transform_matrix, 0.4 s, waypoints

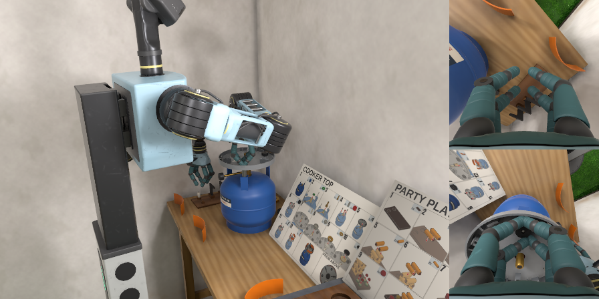R 383 125 991, 0 0 -100, -87 49 0, 0, tips 19 -4 129, 19 3 129, -19 10 132, -19 3 126. L 302 360 846, -1 0 -100, -57 82 0, 12, tips 18 14 131, 19 -14 131, -19 -14 131, -19 14 131. Base. Camera -209 -1041 1466, 39 87 -31, 90 -42 -5
right matrix: -0.486 -0.874 -0.003 0.383 -0.874 0.486 0.004 0.125 -0.002 0.005 -1.000 0.991; gripper: 0.000; thumb: 0.019 -0.004 0.129; index: 0.019 0.003 0.129; middle: -0.019 0.010 0.132; ring: -0.019 0.003 0.126
left matrix: -0.825 -0.566 -0.005 0.302 -0.566 0.825 -0.002 0.360 0.005 0.001 -1.000 0.846; gripper: 0.012; thumb: 0.018 0.014 0.131; index: 0.019 -0.014 0.131; middle: -0.019 -0.014 0.131; ring: -0.019 0.014 0.131
base: 0.000 0.000 0.000

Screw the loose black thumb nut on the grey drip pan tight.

right matrix: -0.485 -0.874 -0.003 0.385 -0.874 0.485 0.002 0.124 -0.001 0.003 -1.000 0.996; gripper: 0.011; thumb: 0.018 -0.022 0.131; index: 0.019 0.021 0.131; middle: -0.019 0.021 0.131; ring: -0.019 -0.020 0.131
base: 0.000 0.000 -0.001
